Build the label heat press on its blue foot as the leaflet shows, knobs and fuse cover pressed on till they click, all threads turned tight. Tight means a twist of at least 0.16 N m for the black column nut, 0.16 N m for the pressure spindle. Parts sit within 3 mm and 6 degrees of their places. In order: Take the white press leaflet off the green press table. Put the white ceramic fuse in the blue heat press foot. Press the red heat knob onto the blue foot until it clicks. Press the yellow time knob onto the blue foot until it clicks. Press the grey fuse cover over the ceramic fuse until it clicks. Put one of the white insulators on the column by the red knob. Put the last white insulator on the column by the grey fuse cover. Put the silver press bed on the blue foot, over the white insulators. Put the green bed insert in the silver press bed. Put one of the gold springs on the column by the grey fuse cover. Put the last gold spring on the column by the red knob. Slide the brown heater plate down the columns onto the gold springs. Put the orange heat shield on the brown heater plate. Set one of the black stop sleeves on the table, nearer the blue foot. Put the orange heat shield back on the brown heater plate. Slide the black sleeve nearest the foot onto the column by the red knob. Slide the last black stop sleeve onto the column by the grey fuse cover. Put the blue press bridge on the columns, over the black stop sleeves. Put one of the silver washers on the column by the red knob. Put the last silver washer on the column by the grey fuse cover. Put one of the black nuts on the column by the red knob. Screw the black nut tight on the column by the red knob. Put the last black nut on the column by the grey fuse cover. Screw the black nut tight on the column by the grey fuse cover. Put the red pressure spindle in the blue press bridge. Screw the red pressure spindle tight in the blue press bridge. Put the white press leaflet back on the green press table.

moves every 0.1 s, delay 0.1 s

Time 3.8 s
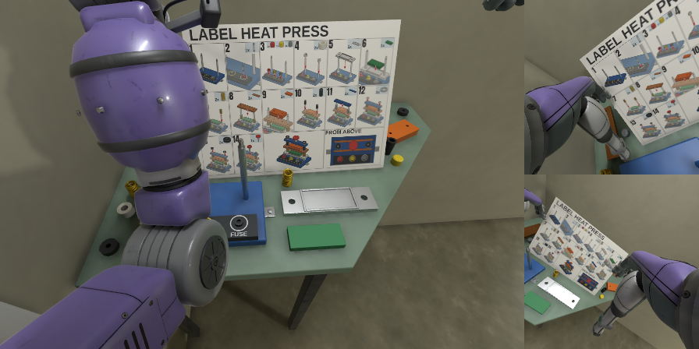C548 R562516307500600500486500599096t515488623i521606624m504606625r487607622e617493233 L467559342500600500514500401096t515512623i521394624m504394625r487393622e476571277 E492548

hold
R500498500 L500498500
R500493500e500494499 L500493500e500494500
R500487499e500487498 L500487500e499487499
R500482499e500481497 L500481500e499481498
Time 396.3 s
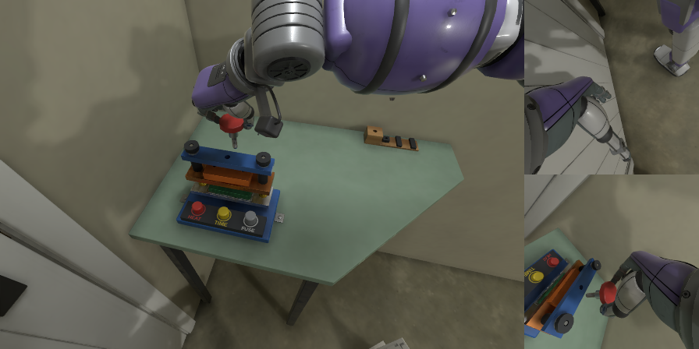C550 R485569335512589545403500526027t515517624i515574625m506545564r490542557e577524306 L425727183496576436523438425096t515512623i521394624m504394625r487393622e442602187 E488550

Rt501512498i501489498m500500499r500501499
Rt501511498m500500498r500501498
Rt501512498i501488498
R500501500
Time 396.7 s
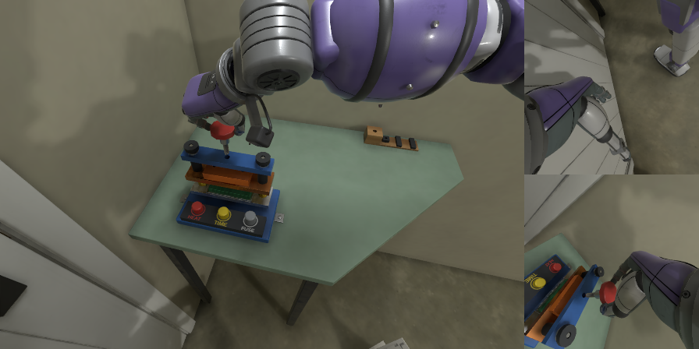C550 R482570333510589545403499523027t515518624i515574625m506545564r490543557e576525306 L425727183496576436523438425096t515512623i521394624m504394625r487393622e441602187 E488550

R500502500502500501500
R500502500
hold
hold
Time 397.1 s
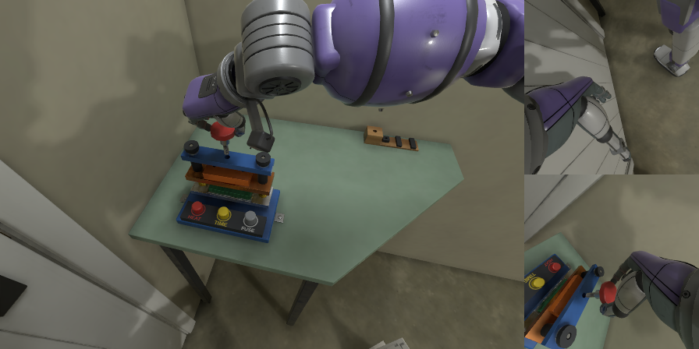C550 R482571334509588546403498523027t515518624i515574625m506545563r490543556e576526306 L425727183496576436523438425096t515512623i521394624m504394625r487393622e441602187 E488550

R500502499
R500505499
R500507499
R500508500
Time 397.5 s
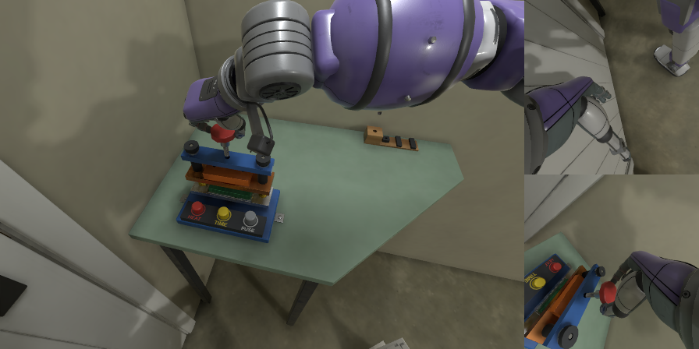C550 R482572333509588546403498523027t515518624i515574625m506545563r490543556e576527306 L425727183496576436523438425096t515512623i521394624m504394625r487393622e441602187 E488550

hold
R500502500
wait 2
R500503500
R500507500
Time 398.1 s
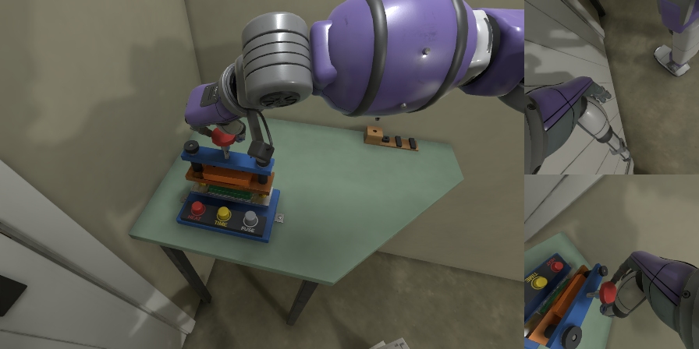C550 R482574333509588546403498523027t515518624i515574625m506545563r490543556e576528306 L425727183496576436523438425096t515512623i521394624m504394625r487393622e441602187 E488550

R500509500
R500509500
R500508500
R500507500500501501500
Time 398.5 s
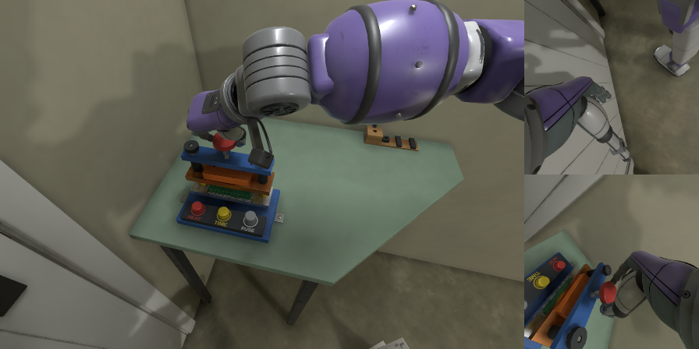C550 R482577333509588546403498523027t515518624i515574625m506545563r490543556e576530307 L425727183496576436523438425096t515512623i521394624m504394625r487393622e441602187 E488550

R500505500500508501500
R499502500500516500500
R498501501500520500500
R498501501500520500500e478499507
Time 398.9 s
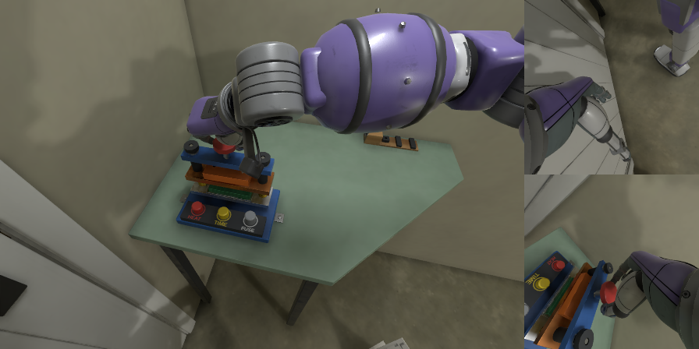C550 R482579333514588545406497534026t514518624i515574625m506545563r490543556e573532308 L425727183496576436523438425096t515512623i521394624m504394625r487393622e441602187 E488550

R499501501500520500500
R499501501500520499500
R499501501500520499500
R499501502500520500500t502511499i501489498
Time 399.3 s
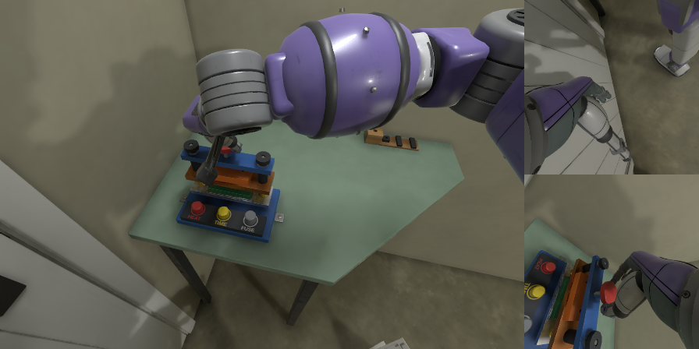C550 R482579333528588538422498562026t514518624i515574625m506545563r490543556e561532311 L425727182496576436523438425096t515512623i521394624m504394625r487393622e441602186 E488550

R499501502500521500500
R499501501500519499500
R500501501500512499500
Rt503511499
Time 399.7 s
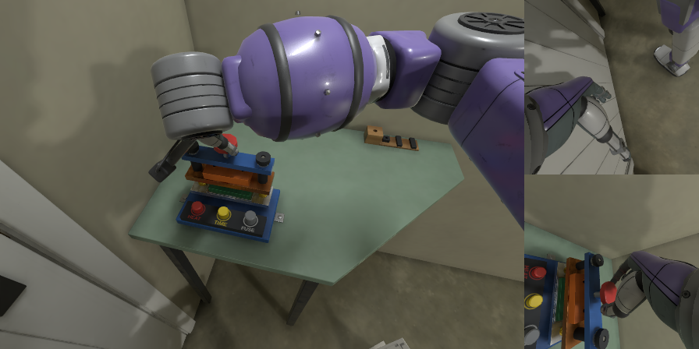C550 R482579334537588529442498581027t514518624i515574625m506545563r490543556e553533312 L425727182496576436523438425096t515512623i521394624m504394625r487393622e442602186 E488550

R501501500t503510499i501490498
hold
Rt502509499i501491499
Rt502505500i501497500m500499503
Rt502494502i502508502m499498522r500499501
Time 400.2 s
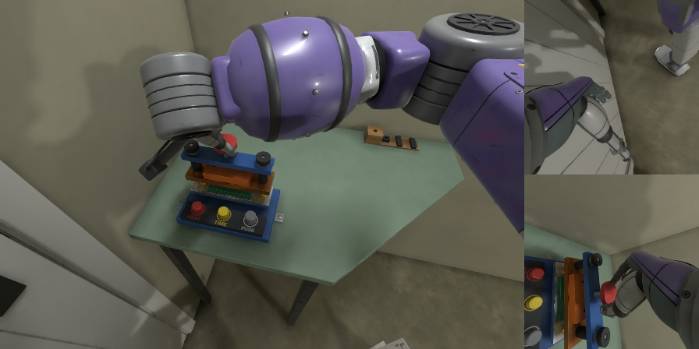C550 R482579334538588528443498582027t514518624i515574625m506545563r490543556e552533312 L425727182496576436523438425096t515512623i521394624m504394625r487393622e441602186 E488550

Rt502484501i504522501m498515549r500498504
Rt500474499i506526499m499547555r500499506
Rt500480498i506519498m501556538r500500507
Rt499485497i504509498r500499506
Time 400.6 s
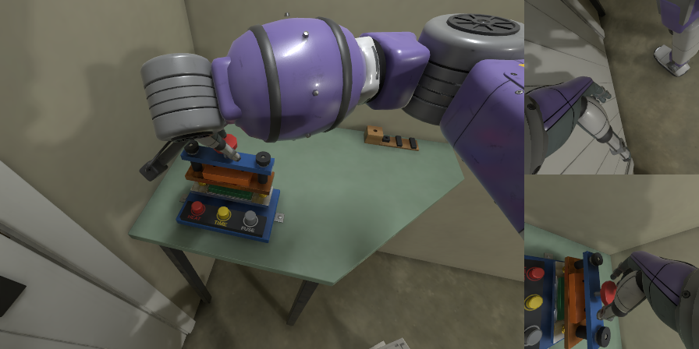C550 R482579334538588528443498582059t516503626i519595627m505558612r490541560e552533311 L425727182496576436523438425096t515512623i521394624m504394625r487393622e441602186 E488550

Rt500493498i502505499m502528503
Rm500514499
hold
Rm500503500
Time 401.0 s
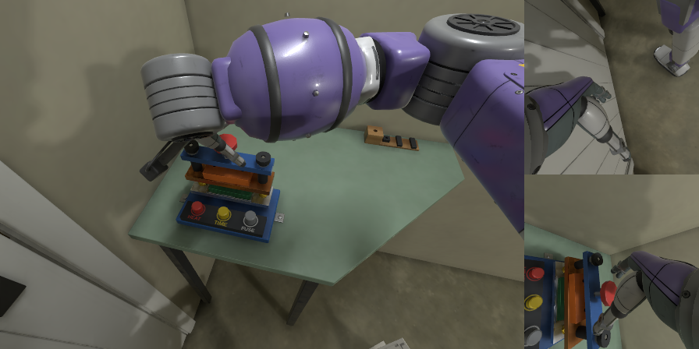C550 R482579334538588528443498582096t515488623i523605625m506603625r490540566e552533311 L425727182496576436523438425096t515512623i521394624m504394625r487393622e441602186 E488550

R500500500500499500500t500507501i500496501m500497500
R500500500500493500500t500513501i500490501m500491500e508495499
R501500499500485500500t500516501i500486501m500487500
R502500499500481500500t500513500i500488500m500487500
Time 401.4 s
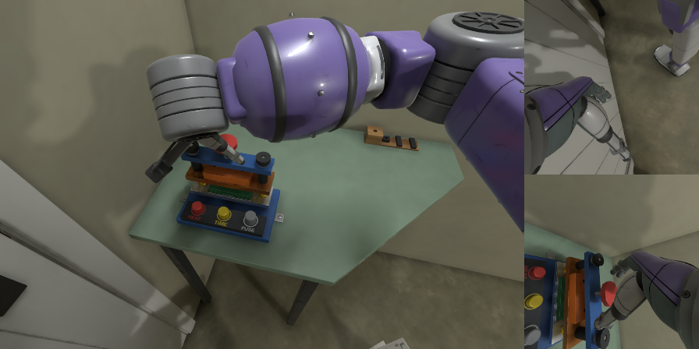C550 R482579334536588531438498578087t515497624i523598626m506600625r490540566e554533312 L425727183496576436523438425096t515512623i521394624m504394625r487393622e441602187 E488550

R502501499500480500500t500512500i500489500m500488500
R501500499500480501500t500507500i500490500m500488500
R501500499500480501500t500505500i500496500m500495500
R502500499500480500500i500496500m500495500
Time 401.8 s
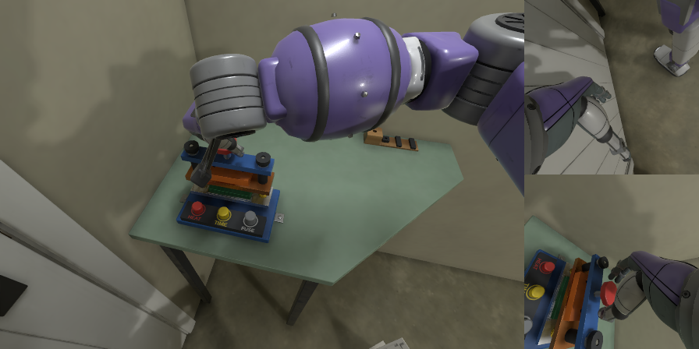C550 R482580334525588540418498557058t515511624i523583626m506584625r490540566e564532310 L425728183496576436523438425096t515512623i521394624m504394625r487393622e441602187 E488550

R502500500500480500500t500504500i500499500m500499500e522496494
R501500500500480500500t500501500
R501500500499481501500t500504500i500498500m500498500
R502500501493488502500t500499500i500499500m500499500
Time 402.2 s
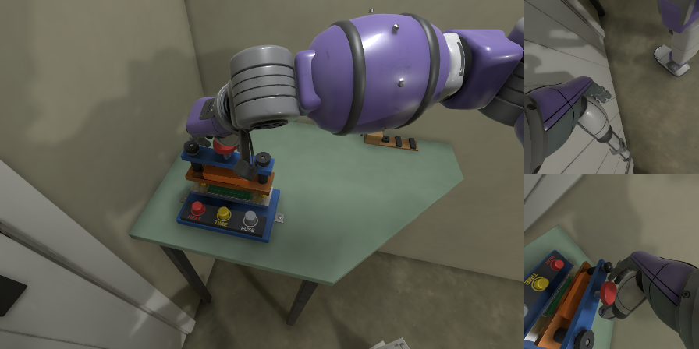C550 R482579334513588546405498530054t515513624i523582626m506583625r490540566e573531308 L425727183496576436523438425096t515512623i521394624m504394625r487393622e441602187 E488550

R502499502487496503500
R501498503484499503500
R501499503484500503500
R501499503483500503500
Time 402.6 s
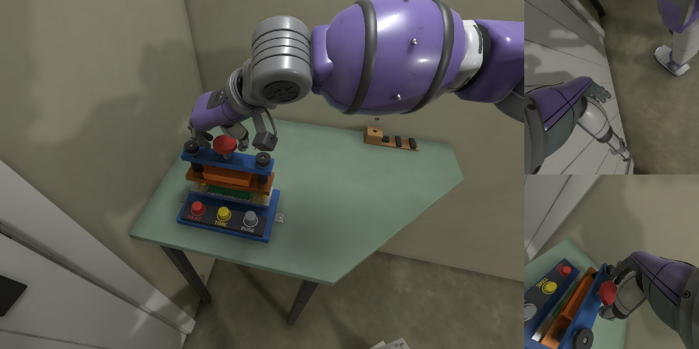C550 R482579334506595530403499523053t515513624i523581626m506581625r490540566e577530306 L425727183496576436523438425096t515512623i521394624m504394625r487393622e441602187 E488550

R501499503483500503500
R501499503483500503500
R500500504485500503500
R494500514490500502500e489501504
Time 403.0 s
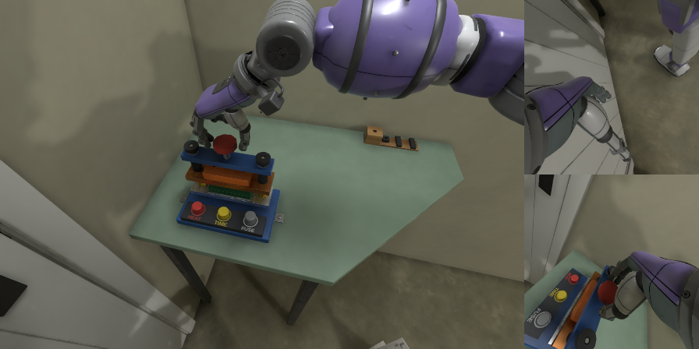C550 R482579334501600506403500523053t515513624i523581626m506581625r490540566e577531306 L425727183496576436523438425096t515512623i521394624m504394625r487393622e441602187 E488550

R488500522
R485500499
R488500467
R506500462t503506500
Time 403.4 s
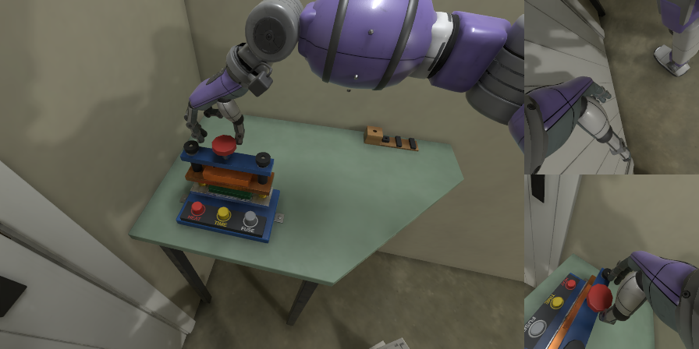C550 R478579333501600500403501523063t509503623i523581626m506581625r490540566e572531307 L425727182496576436523438425096t515512623i521394624m504394625r487393622e441602187 E488550

R524500478t508512501
R530501512t502505500e523499491
R520501538t500501500
R496501539t499499500m499494500
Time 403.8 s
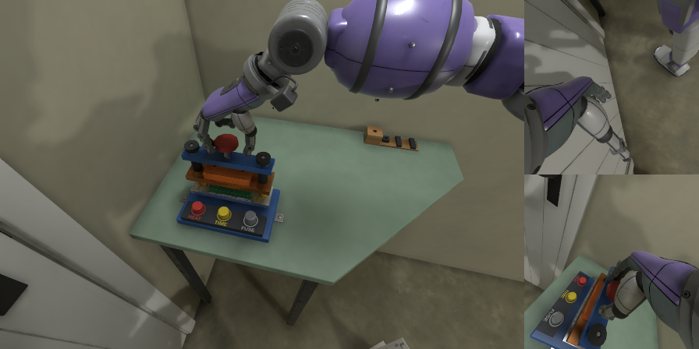C550 R486579333499600500403499523057t516514624i524584626m507589626r490540566e580531305 L425727183496577436523438425096t515512623i521394624m504394625r487393622e441602187 E488550

R476501521m500493499
R471500487t500499500m500498500
R480500461e497493501
R505500460m500501501
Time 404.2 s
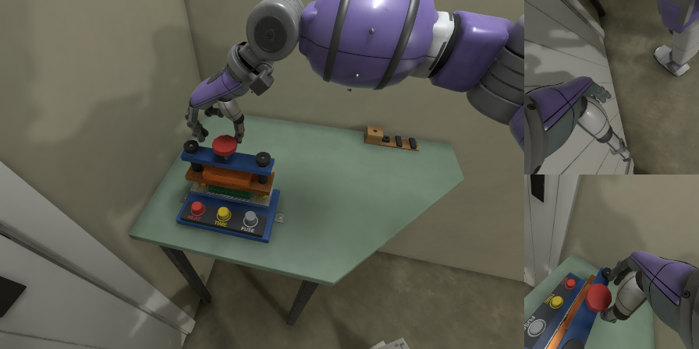C550 R478579336501600500403501523059t507507623i523581626m506580625r490540566e572531308 L425727182496576436523438425096t515512623i521394624m504394625r487393622e442602186 E488550

R525500477t510511501m500501500
R529501512t503505501
R518501539t500501501
R496502540t499499500
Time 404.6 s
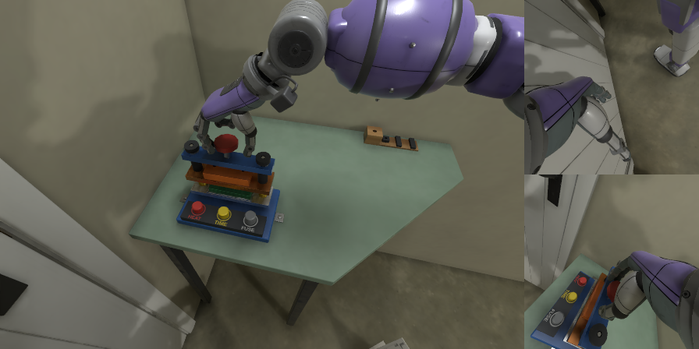C550 R486579333499600500403499523058t516513625i524583626m507589626r490540566e580531305 L425728183496577436523438425096t515512623i521394624m504394625r487393622e441602187 E488550

R476501521m499494500e471498511
R471500487m500498500e478494508
R481499461e497493501
R505500460t504503500m500501500
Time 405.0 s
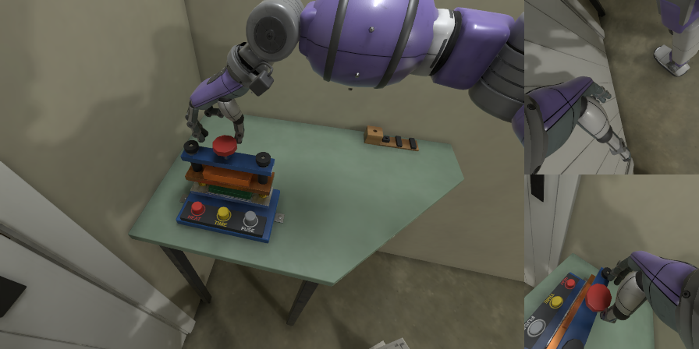C550 R478579336501600500403501523060t507506624i523581626m506581625r490540566e572530308 L425727182496576436523438425096t515512623i521394624m504394625r487393622e442602187 E488550

R525500478t510511501m500501500
R529500512
R519500538t501501500
R496502539t499500500m499494499
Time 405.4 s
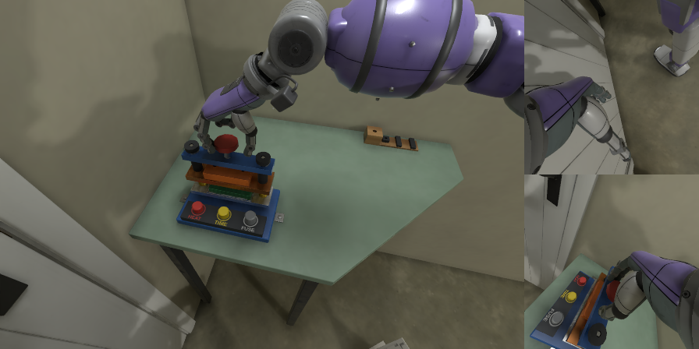C550 R486579335500600500403500523058t516513624i525586626m507586626r490540566e580531305 L425728183496577436523438425096t515512623i521394624m504394625r487393622e441602187 E488550

R476502522m499493499e471498511
R471500487m500498500
R481499461
R505500460m500501500
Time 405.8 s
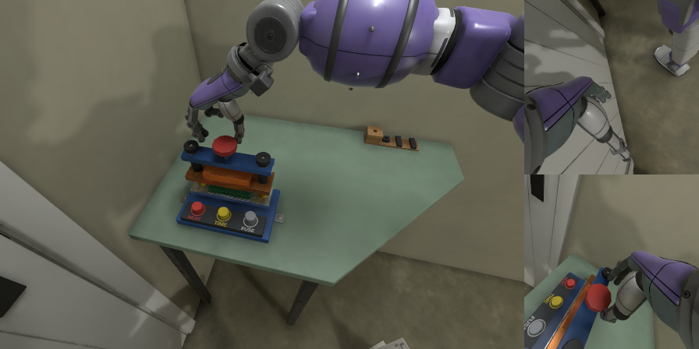C550 R478579333501600500403501523062t506503623i523581626m506580625r490540566e573530308 L425727182496576436523438425096t515512623i521394624m504394625r487393622e441602187 E488550

R524499474t511510501
R524500491t504505500
R511501498t501501500
Rt499500500
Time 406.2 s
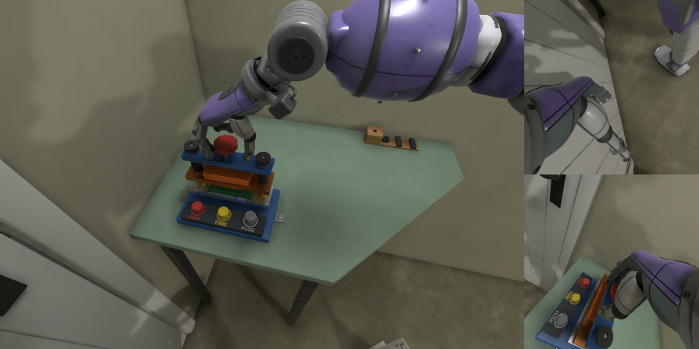C550 R485579327500600500403500523055t516513624i523581626m506586625r490540566e581530304 L425727183496576436523438425096t515512623i521394624m504394625r487393622e441602187 E488550

Rm500494500
R502501502m500494500
R506501521m500493500
R509501542e493501503
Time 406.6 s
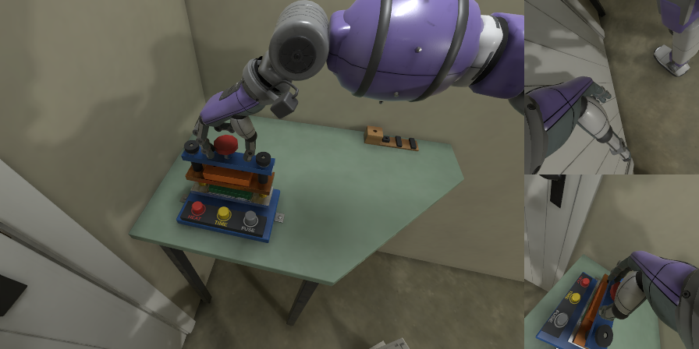C550 R485579330500600500403500523056t515513624i523581626m508587626r490540566e581530305 L425727183496577436523438425096t515512623i521394624m504394625r487393622e442602187 E488550

R495502541m498490499e481500508
R477502521m499490498e471499511
R471500487m500501500e478497508
R481499461e497494501
